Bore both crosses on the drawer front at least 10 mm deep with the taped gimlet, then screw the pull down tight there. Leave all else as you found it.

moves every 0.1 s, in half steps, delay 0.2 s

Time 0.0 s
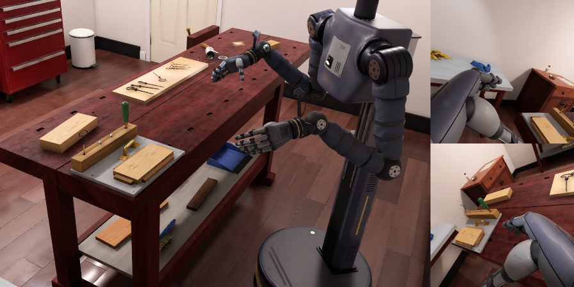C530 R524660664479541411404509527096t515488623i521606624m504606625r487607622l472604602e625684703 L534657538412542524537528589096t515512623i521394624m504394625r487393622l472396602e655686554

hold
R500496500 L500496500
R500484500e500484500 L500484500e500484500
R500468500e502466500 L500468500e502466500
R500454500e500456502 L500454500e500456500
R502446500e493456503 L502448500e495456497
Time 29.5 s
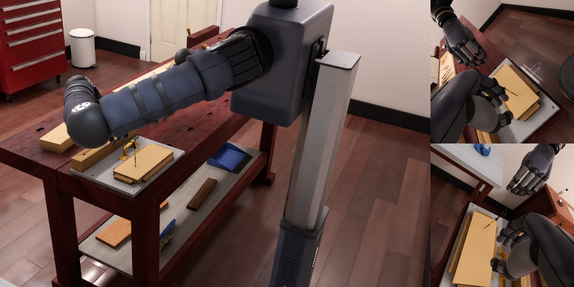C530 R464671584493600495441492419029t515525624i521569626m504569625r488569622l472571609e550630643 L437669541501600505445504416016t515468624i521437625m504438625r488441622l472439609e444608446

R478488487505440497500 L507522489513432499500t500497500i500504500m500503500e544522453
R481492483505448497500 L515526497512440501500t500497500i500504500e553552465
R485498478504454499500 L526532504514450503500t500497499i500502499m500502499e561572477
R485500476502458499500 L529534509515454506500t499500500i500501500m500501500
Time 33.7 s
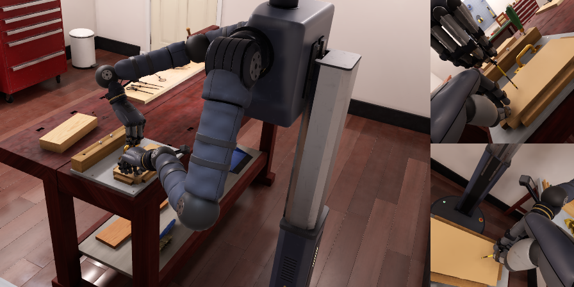C530 R447681563501600498579498439000t515539625i521550626m504552625r488551622l473553609e494613602 L449702549474592528563538432001t515460624i521445626m504445625r488444622l472442609e501653443

R508506494503596503500t501513496i499494498m500498499
R507502496502608500500t502514495i499493497m500498499 Lt501520503
R503502497500610500500t503516494i499491496m500497498
R499500496500606502500t503518493i499489496m500496498 Lt501520503
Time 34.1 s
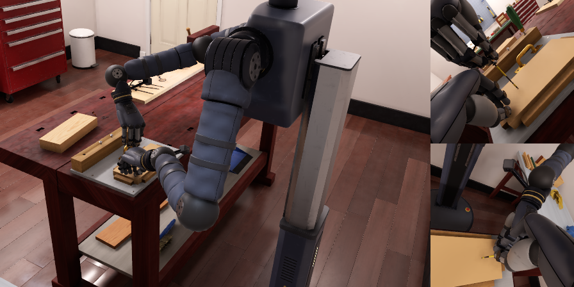C530 R448682562500600500548500412000t514540624i521548625m504551625r488547622l473549609e502617614 L449702548474592528563538432001t516460624i521445626m504445625r488444622l472442609e501653443

R497500493498600501500t504521491i499488495m501495498
R497502495498590501500t505524489i499487494m501494497e539496544
R497502495500582500500
R497500497500580500500
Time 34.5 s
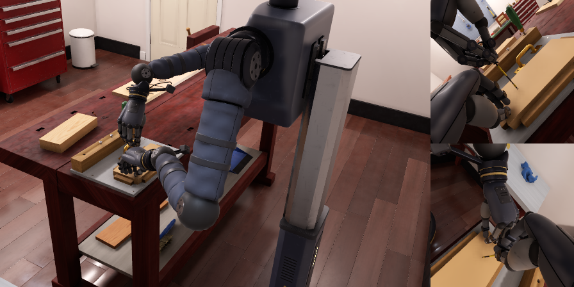C530 R449682561500600501473501404000t512541624i519548625m504552625r488547622l473549609e516622629 L449702549474592528563538432001t515461624i521445626m504445625r488444622l472442609e501653443

R497500495500582500500
R495498497500586500500t505517492i496490495m500493497
R492498498500594500500
R492498500500604500500t505516493i496491496m501492496
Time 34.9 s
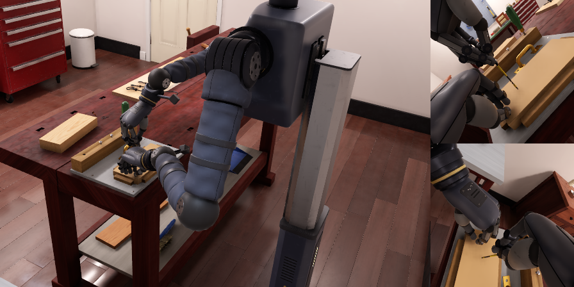C530 R448683560500600500423500436000t513548621i523544624m504552625r488547622l473549609e522625632 L449702549474592528563538432001t515461624i521445626m504445625r488444622l472442609e501653443

R492498500500610500500m501491496 Lt502519503
R492498500502610500500t504513494i496493496m501492496
R496498501502572500500t501506498i497496499m500497499
Rt500499500i500501500m500501500
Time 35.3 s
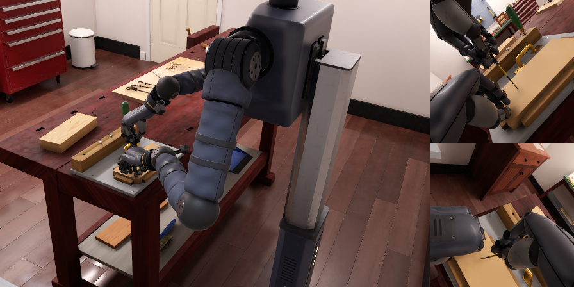C530 R447683560500600499400500505000t513548621i524544623m504553625r488547622l473549609e525638620 L449702549474592528563538432001t515461624i521445626m504445625r488444622l472442609e501653443

R500494500500498498500t500498500i501501501m500502500r500502500l500502500
R500488500500486498500t500497500i502502501m500502499r500504500l500504500
R502474500500474498500t501496500i501503500m500503499r500504500l500505500
R502462500500464500500t502486501i502518500m500509499r500514499l500515500
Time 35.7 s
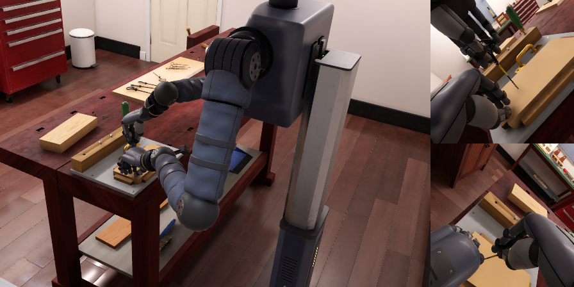C530 R446682560499600500406500534000t512547621i524545624m503555626r487548622l473549609e524642612 L449702548474592528563538432001t516461624i521445626m504445625r488444622l472442609e501653443

R502452500500458500500t503474502i499529500m500514500r501524498l500521500e493464546
R504452501500454498500t502482502i499517502m500508501r500512499l500512500 Lt501518504
R504468501500430498500i497506501m500505500r500506500l500506500
R504490501500404498500t500500501i497500500r500499500l500502500
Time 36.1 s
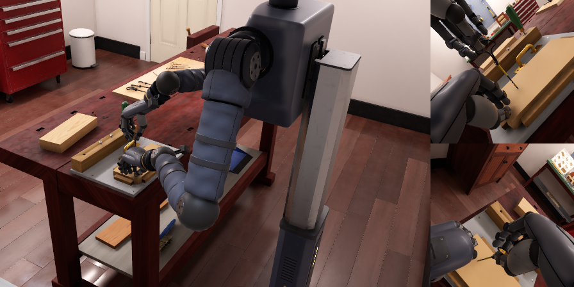C530 R446675560499600500401499510015t514532623i526561624m503564625r487563622l472564610e523638619 L449702548474592528563538432001t515461624i521445626m504445625r488444622l472442609e501653443

R505500503500398500500t500502500i497501500
R503500505498404500500
R503502505498408500500
R501502504498410500500e468454507 Lt501518503
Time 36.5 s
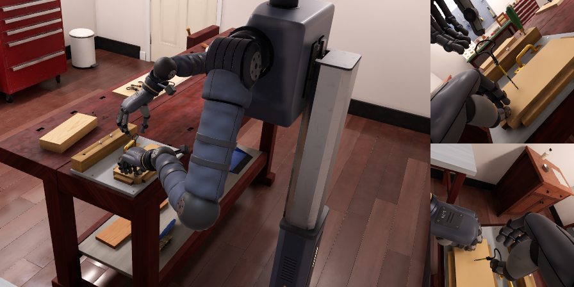C530 R448670560500600501414501450030t515523624i522569625m503568625r487569622l472571610e523627631 L449702549474592528563538432001t515461624i521445626m504445625r488444622l472442609e501653443

R501502504498410500500
R501502504499406498500
R501502504500400498500
R499500506500394500500
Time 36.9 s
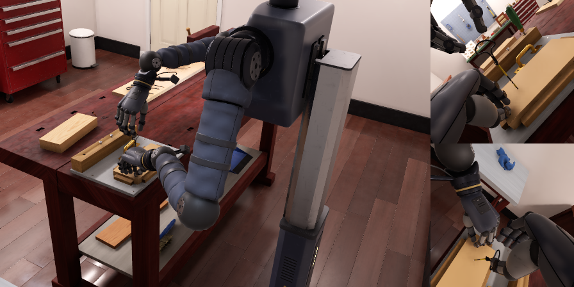C530 R449670561500600501464500407029t515525624i521569626m503568625r488569622l472571610e516617633 L449702549474592528563538432001t515461624i521445626m504445625r488444622l472442609e501653443

R497500505500388500500
R499500504498412500500
R500500502500456498500
hold
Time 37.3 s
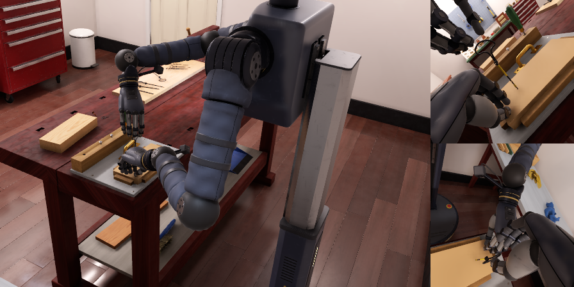C530 R449671562499600500540500408029t515525624i521569626m503568625r488569622l472571610e504614620 L449702549474592528563538432001t515461624i521445626m504445625r488444622l472442609e501653443

hold
R500500502500500500500 Lt501519503
hold
hold
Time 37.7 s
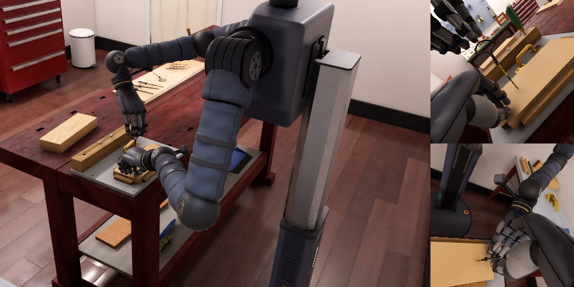C530 R449670562500600500557500418029t515525624i521569626m503568625r488569622l472571610e500613615 L449702549474592528563538432001t515461624i521445626m504445625r488444622l472442609e501653443

hold
R493520513492484500500
R489540522484468500500t500503501i500495500m501497501r500495500l500496500
R492546515486476499500t500509501i500494500m501496501l500495500
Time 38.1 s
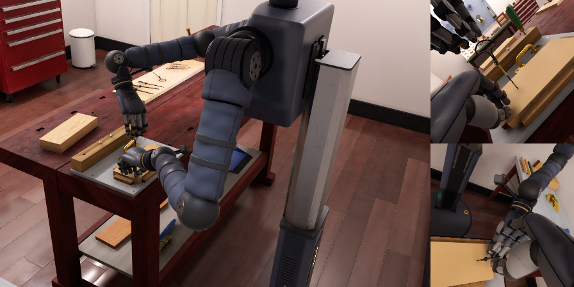C530 R449670562500600500557500418029t515525624i521569626m503568625r488569622l472571610e500613615 L449702548474592528563538432001t515461624i521445626m504445625r488444622l472442609e501653443

R497540503t500505500i500494500m500495500r500494500l500495500
R500528498t500506500i500494500m500494500r500494500l500494500
R500516498t500506500i500494500m500494500r500494500l500494500
Rt500505500i500494500m500495500r500494500l500494500
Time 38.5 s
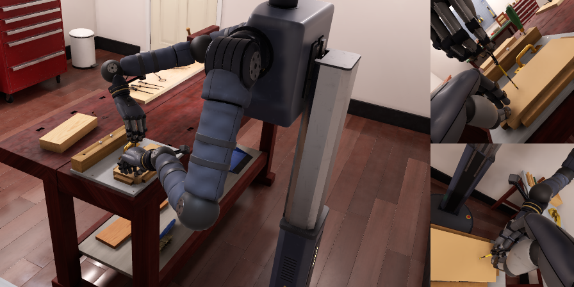C530 R447679565501600491569493428019t515531625i521564626m504565626r488564622l472567610e498616609 L449702549474592528563538432001t515461624i521445626m504445625r488444622l472442609e501653443

R498502500500502500500t500506500i500494500m500494500r500494500l500494500
Rt500506500i500494500m500494500r500494500l500494500
R500500502500504500500t500506500i500494500m500494500r500494500l500494500
R500500502t500503499i500497499m500499499r500494500l500494500
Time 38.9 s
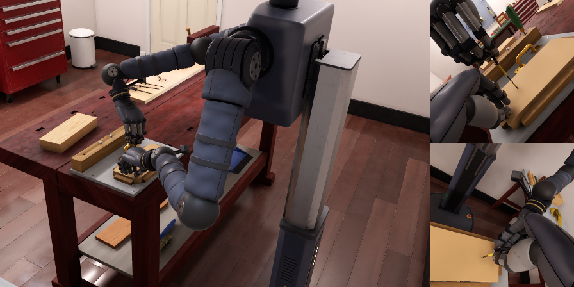C530 R447681565501600492569493428006t515536625i521557626m504558626r487557622l472560610e498617608 L449702549474592528563538432001t515461624i521445626m504445625r488444622l472442609e501653443

R500502500500504498500t501509497i499496498m500499499l500495499e499494504
R500504500500504498500t502516493i499492496m500497497 Lt501518504
R500508500502512500500t502519492i499494496m500495497
R501510496504548499500t502519493i500494497m500494498r500499500l500499500
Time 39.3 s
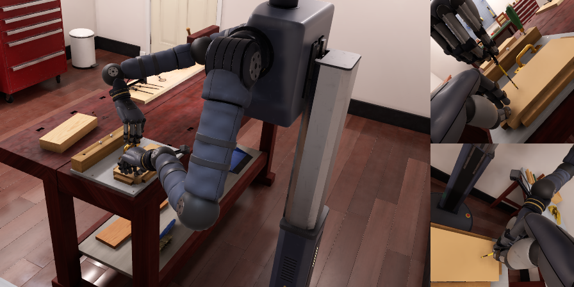C530 R447681565501600492567493426000t515540625i521550625m504554625r487550622l472552610e498616609 L449702549474592528563538432001t515461624i521445626m504445625r488444622l472442609e501653443

R503508495509586496500t502516494i500494497m501494498r500498500l500498500 Lt501518503
R505504495509604496500i499491496m501494498e570522586
R508502494509606498500t503515493i498489495m501492496
R506502491504598499500t503517492i498488494
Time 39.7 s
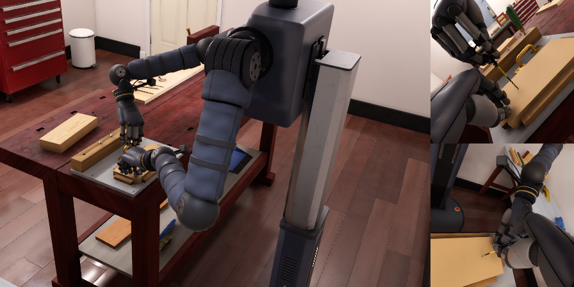C530 R448683564500600496538496408000t515548622i521549625m504553624r487548622l472550609e505619617 L449702548474592528563538432001t516461624i521445626m504445625r488444622l472442609e501653443

R504502491502590500500t504519491i500489495m500493497e557518546
R502502492500586500500m500495498
R502500492498584500500i501491496
R502500492498582500500i498493497m501495498
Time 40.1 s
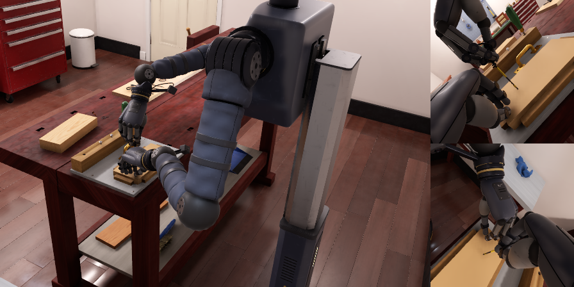C530 R449683563500600501467501406000t510547622i519547624m504551624r487547622l472549609e518622631 L449702549474592528563538432001t515461624i521445626m504445625r488444622l472442609e501653443

R500500492500586502500
R496500491500594502500i499492496
R494500490500602502500
R492500492500608500500 Lt502518503
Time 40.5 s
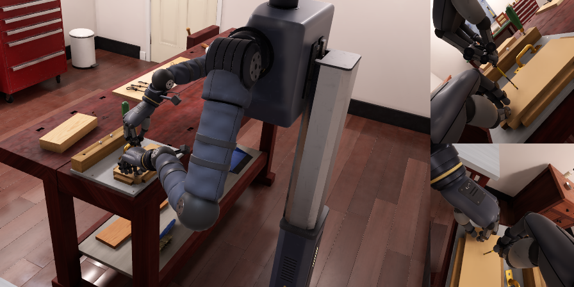C530 R450683561501600500418501443000t511549622i520548624m504552624r487547622l472549609e525629632 L449702549474592528563538432001t515461624i521445626m504445625r488444622l472442609e501653443

R489500493502612500500
R489500495502612500500
R488500497502612500500e473534385
R490500500502612500500e460512388
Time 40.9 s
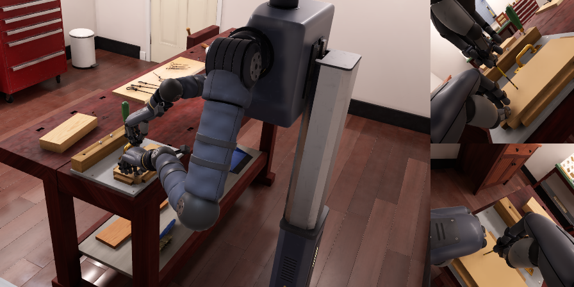C530 R449683560501600499401501517000t511548622i521547623m504552624r487547622l472549609e527643616 L449702549474592528563538432001t515461624i521445626m504445625r488444622l472442609e501653443

R492498500502590500500t504511496i499496499m500497499e454492424
Rt501501500i500499500m500499500e467484474
R499496504502506500500t500499500i500501500m500501500r500502500l500502500
R501492504502490500500t501498500i500502499m500503500r500503500l500503500e491488521
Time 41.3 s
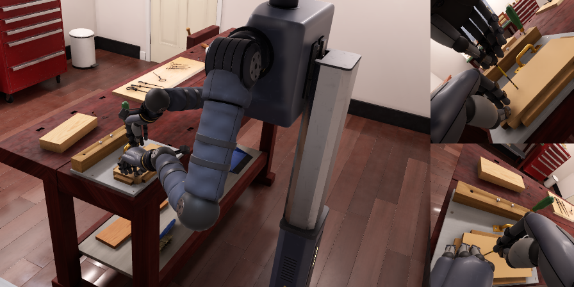C530 R447683559500600499440501580000t510548622i521547624m504552625r487547622l472549609e520647595 L449702548474592528563538432001t516461624i521445626m504445625r488444622l472442609e501653443

R501480502502480500500t501497500i500504500m500504500r500505500l499504500e490484533
R502462500502468500500t502492500i500509500m500507499r500511500l499510500e494482542
R502450500500458500500t504480501i501517501m500515500r500522501l500518500e497482547
R502446500500454500500t505471501i500525500m501520499r500523500l500522501e499478549
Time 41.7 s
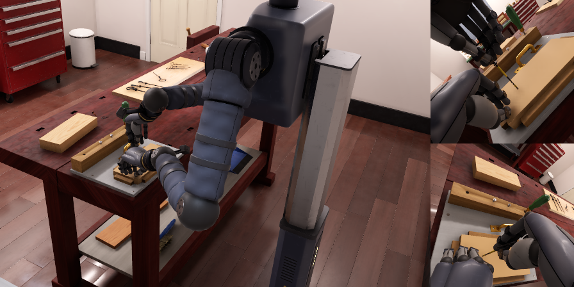C530 R447681559500600500437500578000t510545622i521551624m504556625r488550622l472551609e518644599 L449702548474592528563538432001t515461624i521445626m504445625r488444622l472442609e501653443

R504460501500442498500t504488501i500507501m501505500r500506499l500507500e506476561
R505482503500416498500t502496501i499502501m500499500r500501499l501503500e521470585
R506498508500394498500t500504501m500494500e532460602 Lt501517504
R506502510498386500500l501502500e532450602
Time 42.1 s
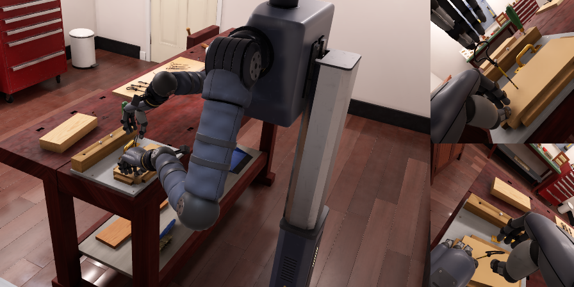C530 R448671559500600500414499551038t515521624i522572625m504575625r487572622l471572610e518639610 L449702548474592528563538432001t516461624i521445626m504445625r488444622l472442609e501653443

R506502510498388500500e521442587 Lt500517504
R502500509498396500500
R498500508498402500500
R496500507498408500500
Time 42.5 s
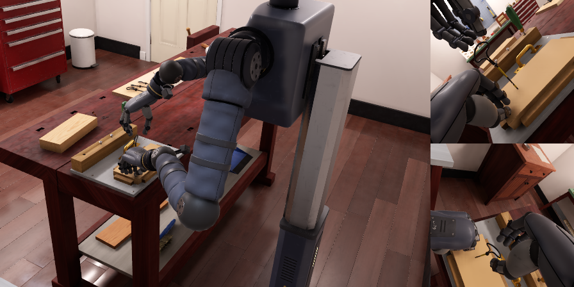C530 R450671561500600501404500473029t515524625i521569626m504569625r487570622l472571609e523629630 L449702549474592528563538432001t515461624i521445626m504445625r488444622l472442609e501653443

R494502509498414500500 Lt501518503
R494502509499416498500
R492502506499414498500
R493500504498410500500
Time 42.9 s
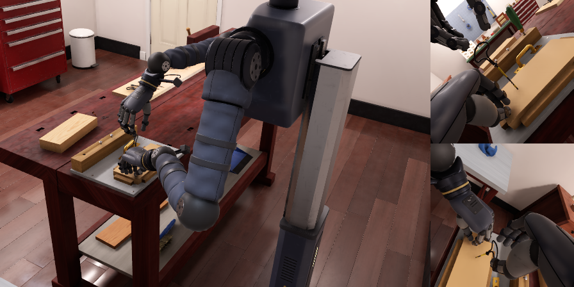C530 R450670562499600501443501418029t515525625i521569626m504569625r487570622l472571609e520617636 L449701548474592528563538432001t515460625i521445626m504445625r488444622l472442609e501653443

R493500504500402500500
R491502504500392500500e427478426 Lt500518502
R489502502500386500500e421470408
R490500500500386500500e421460397
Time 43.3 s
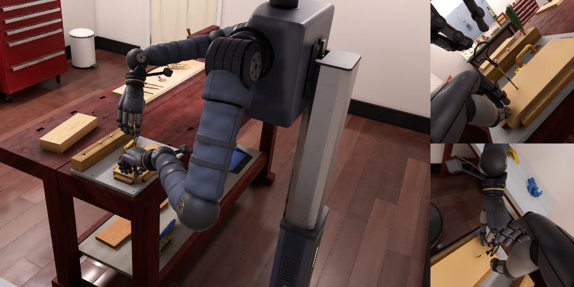C530 R449671564500600501507501400029t515525625i521569626m504569625r487570622l472571609e510615628 L449701549474592528563538432001t515461624i521445626m504445625r488444622l472442609e501653443

R490500498500384500500e432460388
R490500498502386500500e445466384
R494500499502418499500
R496500501502464499500 Lt500517504
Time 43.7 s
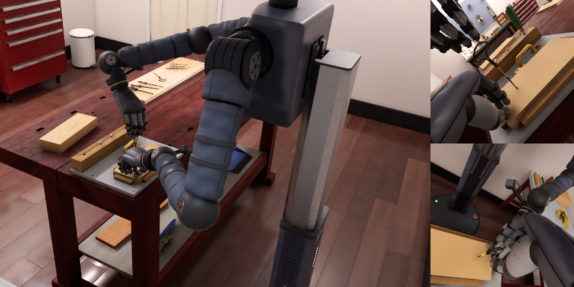C530 R447671564499600499580500439029t515525625i521569626m504569625r487570622l472571609e494607607 L449702549474592528563538432002t515461623i521445626m504445625r488444622l472442609e501653443

hold
hold
hold
hold
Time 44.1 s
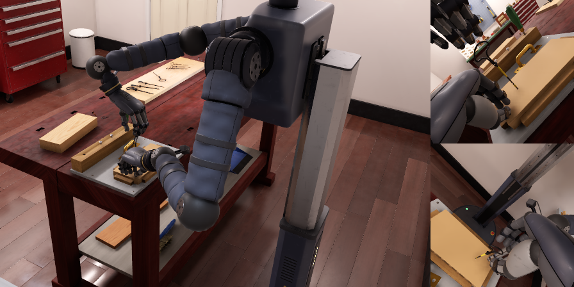C530 R446670563501600499596499472029t515525625i521569626m504569625r487570622l472571609e490605596 L449702548474592528563538432001t515461624i521445626m504445625r488444622l472442609e501653443

R499502498
R499502498 Lt501517503
Lt500517503
hold
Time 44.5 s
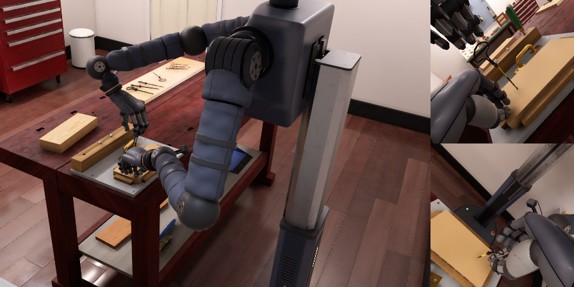C530 R446670563500600500596500472029t515525625i521569626m504569625r487570622l472571609e490605596 L449702548474592528563538432001t515461624i521445626m504445625r488444622l472442609e501653443

hold
R507520496501500502500
R514540493503500505500t500506500i500494500m500496500r500496500l500496500
R511546496i500493500m500495500r500495500l500495500
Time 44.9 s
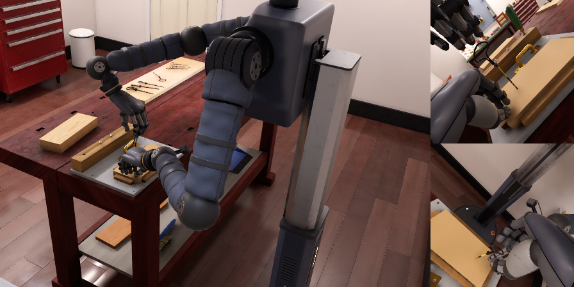C530 R446671563500600500596500472029t515525625i521569626m504569625r487570622l472571609e490605596 L449702548474592528563538432001t515461624i521445626m504445625r488444622l472442609e501653443

R504540501t500506500i500492500m500495500r500495500l500495500
R498528501t500506500i500492500m500495500r500495500l500495500
R498516500t500506500i500492500m500495500r500495500l500495500
R498508500t500506499i500492499m500495500r500495500l501495500
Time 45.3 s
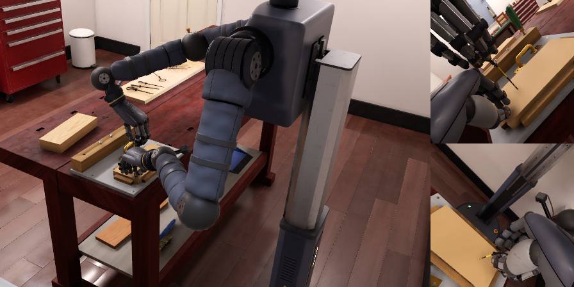C530 R448680562498600501596502472017t515531625i521561626m504564625r487565622l472566609e491609596 L449702549474592528563538432001t515461624i521445626m504445625r488444622l472442609e501653443

R500502500500502500500t500506500i500493499m500495500r500495500l501495500
R500500502500504500500t500505500m500495500r500495500l500495500
R498500501500504500500t500504500m500495500r500495500l500495500
R498500500500504500500t500505500m500495500r500494500l500495500
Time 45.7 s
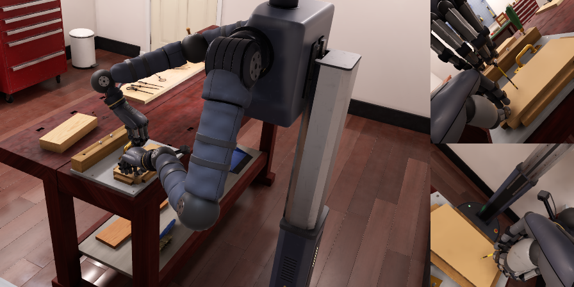C530 R448681562498600501596502471002t515538625i521552626m504558626r487559622l473560609e491610594 L449702548474592528563538432001t515461624i521445626m504445625r488444622l472442609e501653443

R498500500500504500500t500505498i500497499m500498499r500492500l500492500
R498504501t502518493i499490496m500496497r500493500l500494500
R498506501498510500500t504531484i498483492m500492495
R500508500498550500500t505536479i498479490m501489494r500498499e513510542
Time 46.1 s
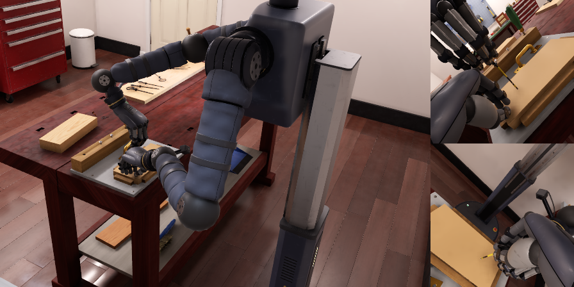C530 R448681562498600501595502468000t515541625i521551626m504555626r487551622l472552609e492611595 L449702548474592528563538432001t515461624i521445626m504445625r488444622l472442609e501653443

R502508500499590498500t504529485i498483492m501491496e532520581
R504506501497608497500t504529484i498482491m501490495e552530602 Lt500516504
R502504499498612500500t506532481i498479489m500488494
R501502496500614502500t507535478i499477488m500487494r502494497
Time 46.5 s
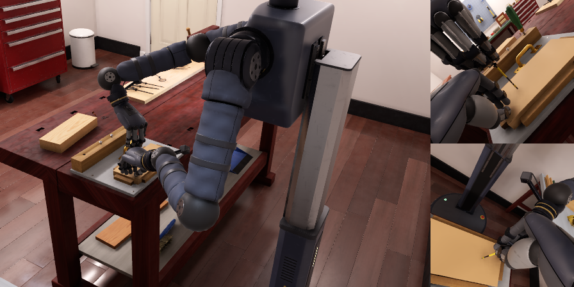C530 R448683562500600501572501431000t514546623i520552626m504556626r487550622l472550609e495613604 L449702548474592528563538432001t515461624i521445626m504445625r488444622l472442609e501653443

R499502494500612502500t508536476i498476487m501487493r502493497e571518591 Lt501516503
R497500495498602501500t508535477m502487493r501495498l500499500
R495500497498592501500t508534478i497477488m502487493r500498499
R495500497500586502500t508532480i497478489 Lt501517503
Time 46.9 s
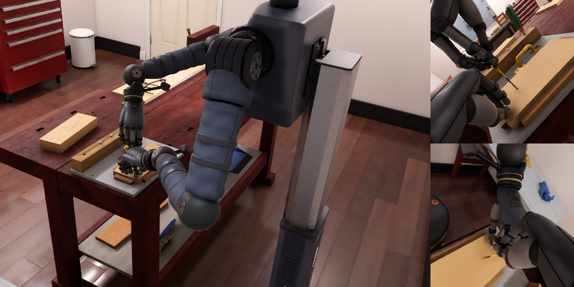C530 R449683561500600501498501400000t513549621i521550625m503555625r488547621l472550609e509618624 L449702548474592528563538432000t515460624i521445626m504445625r488444622l472442609e501653443

R495500497500580500500t508532479r501497499e533508524
R495498497498578500500t507525486i498487493m503487494r501497499
R494498499500580500500t507523488i498488494m503488494 Lt501518503
R492498498500586502500
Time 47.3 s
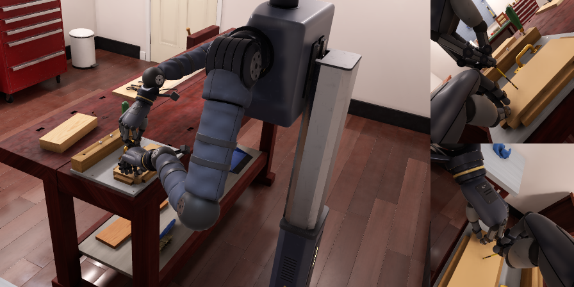C530 R449683560501600501441501419000t512550621i521546624m502556625r487548622l472549609e518620633 L449702548474592528563538432000t515460624i521445626m504445625r488444622l472442609e501653443

R490498500500592502500t507525486i498487494m502487494 Lt500518503
R491498502501600502500t506523487i497488494m502488494
R491498504502608500500t507525485i497485492m501487494
R490498506502614500500t508528482i498482490m500486493r501496498
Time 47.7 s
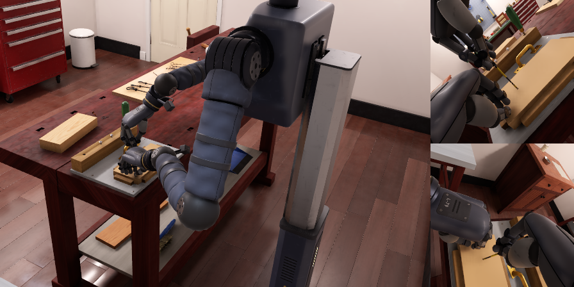C530 R448683559501600500404500471000t512551621i521547625m504556626r487548622l472549609e523629629 L449702548474592528563538432001t515460624i521445626m504445625r488444622l472442609e501653443

R493498504502610500500t507525485i498486492m500488494e477544404
R497496503502568500500t502510496i499495498m501495498r500499499
R500496502502520499500t500499500i501501501m501501500r500501500l500501500
R501492502502494499500t500497500i501502500m501502499r500502500l500502500 Lt499518503
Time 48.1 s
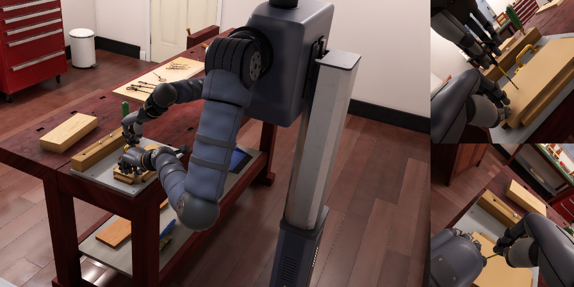C530 R446683560499600499412500547000t512552620i521546624m505556626r487548622l472549609e523642611 L449702548474592528563538432001t515461624i521445626m504445625r488444622l472442609e501653443

R501486502502486499500t500496500i500503500m500503499r500502500l500504500
R502472500502474500500t501496500i500504499m500504500r500504500l499505500
R500458498500460500500t503486502i500517499m500510500r499514499l500516500
R500448498500452500500t505473502i500526499m499515500r501524498l500521500
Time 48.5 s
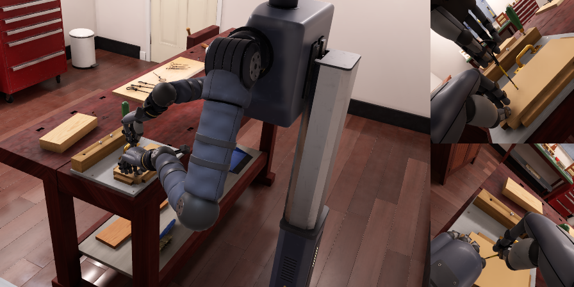C530 R446682560500600500410500543000t510546621i521548625m505559625r487553623l472552609e522642610 L449701549474592528563538432001t515461624i521445626m504445625r488444622l472442609e501653443

R504452501500448498500t504485502i500514500m499502500r501507499l500506500
R504472501500426498500t502491501i499507501m499503500r501505499l501506500e503454564
R504492499500400498500i499499501m499498500r501498500l501503500e507442576
R506500501500394500500e505438569
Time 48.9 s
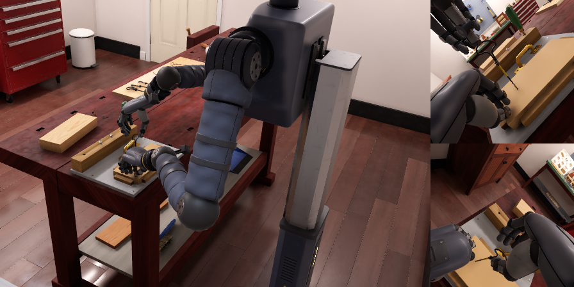C530 R447671560500600500400500507029t515525624i522569625m505569626r487569622l471567610e522637619 L449702549474592528563538432001t515461624i521445626m504445625r488444622l472442609e501653443

R505500503498400500500
R503500505498404500500
R501502504498408500500
R501502504498412500500
